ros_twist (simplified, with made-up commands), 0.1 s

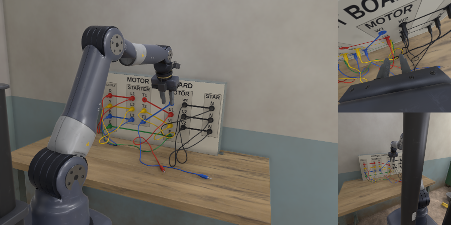R 650 -86 252, 39 -3 -92, -6 -100 0, 28. Base. Camera -459 -458 503, 92 30 -25, 32 -94 5

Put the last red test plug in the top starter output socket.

twist: {linear: {x: -0.221, y: -0.074, z: 0.012}, angular: {x: 0.02, y: 0.14, z: -0.40}}
gripper: {position: 0.028}
cmd_vel: {linear: {x: 0.000, y: 0.000}, angular: {z: 0.00}}
